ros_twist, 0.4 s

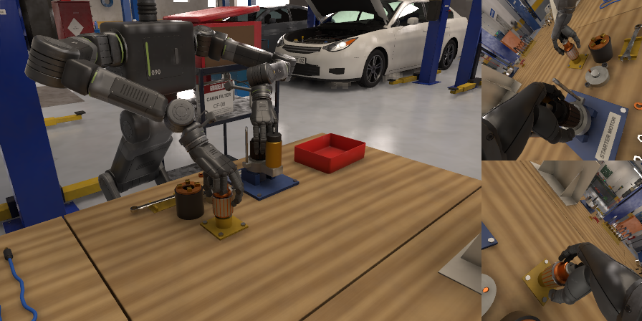R 568 -209 888, 1 0 -100, 98 22 1, 64, tips 15 7 124, 24 86 126, 6 86 125, -10 41 65, -22 40 58. L 463 48 926, 0 0 -100, -72 69 0, 64, tips 15 -8 124, 23 -86 126, 6 -87 125, -10 -40 66, -21 -39 59. Base. Camera 1147 -740 1312, -64 66 -39, 72 69 -2

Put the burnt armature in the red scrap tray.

right_twist: {linear: {x: 0.001, y: 0.002, z: -0.014}, angular: {x: 0.02, y: 0.01, z: 0.00}}
right_gripper: {position: 0.064}
right_thumb: {thumb_x: 0.000, thumb_y: 0.000, thumb_z: 0.000}
right_index: {index_x: 0.000, index_y: 0.000, index_z: 0.000}
right_middle: {middle_x: 0.000, middle_y: 0.000, middle_z: 0.000}
right_ring: {ring_x: 0.000, ring_y: 0.000, ring_z: 0.000}
right_little: {little_x: 0.002, little_y: -0.003, little_z: 0.002}
left_twist: {linear: {x: 0.003, y: 0.001, z: -0.001}, angular: {x: 0.00, y: 0.00, z: 0.00}}
left_gripper: {position: 0.051}
left_thumb: {thumb_x: 0.000, thumb_y: -0.020, thumb_z: 0.000}
left_index: {index_x: 0.000, index_y: 0.013, index_z: 0.001}
left_middle: {middle_x: 0.001, middle_y: 0.018, middle_z: 0.000}
left_ring: {ring_x: 0.000, ring_y: 0.000, ring_z: 0.000}
left_little: {little_x: 0.000, little_y: 0.000, little_z: 0.000}
cmd_vel: {linear: {x: 0.000, y: 0.000}, angular: {z: 0.000}}
